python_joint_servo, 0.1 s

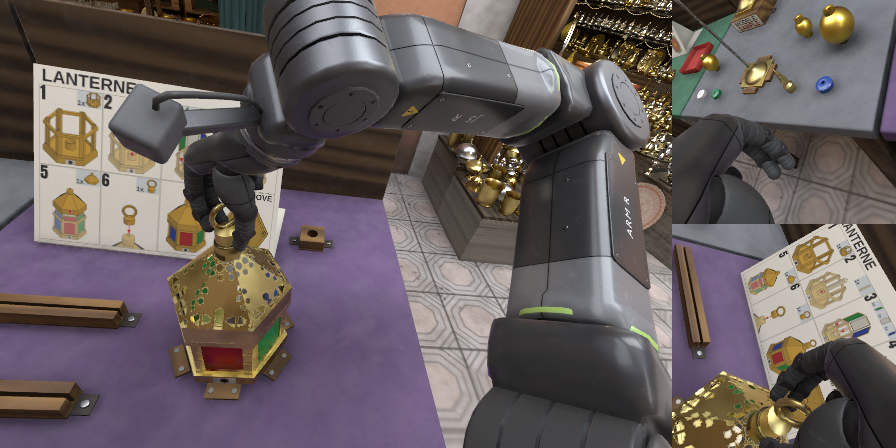R joints 149 59 -101 132 -87 83 -112, 410 -194 222, 0 -1 -100, 100 7 0, 29, tips 15 25 124, 24 69 125, 6 69 125, -10 40 66, -22 39 60. L joints 140 76 -103 112 86 -79 37, 494 361 204, 0 0 -100, -100 0 0, 48, tips 15 -15 125, 24 -78 126, 6 -78 125, -10 -41 66, -22 -39 59. Torso joints 152. Base. Head -46 30. Camera 163 -64 460, 48 -62 -62, -70 -70 15
right.servo_j([2.598, 1.032, -1.758, 2.296, -1.524, 1.453, -1.947])
right.gripper.move(0.029)
right.move_thumb(0.015, 0.025, 0.124)
right.move_index(0.024, 0.069, 0.125)
right.move_middle(0.006, 0.069, 0.125)
right.move_ring(-0.010, 0.040, 0.066)
right.move_little(-0.022, 0.039, 0.060)
left.servo_j([2.440, 1.319, -1.789, 1.948, 1.493, -1.377, 0.640])
left.gripper.move(0.048)
left.move_thumb(0.015, -0.015, 0.125)
left.move_index(0.024, -0.078, 0.126)
left.move_middle(0.006, -0.078, 0.125)
left.move_ring(-0.010, -0.041, 0.066)
left.move_little(-0.022, -0.039, 0.059)
torso.move(0.152)
base.move(0.000, 0.000, 0.000)
head.move(-0.802, 0.531)

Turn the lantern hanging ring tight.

right.servo_j([2.507, 1.145, -1.691, 2.246, -1.409, 1.298, -2.430])
right.gripper.move(0.022)
right.move_thumb(0.015, 0.030, 0.124)
right.move_index(0.024, 0.065, 0.125)
right.move_middle(0.006, 0.065, 0.125)
right.move_ring(-0.010, 0.041, 0.066)
right.move_little(-0.021, 0.039, 0.060)
left.move_thumb(0.015, -0.016, 0.124)
left.move_index(0.024, -0.078, 0.125)
head.move(-0.799, 0.531)
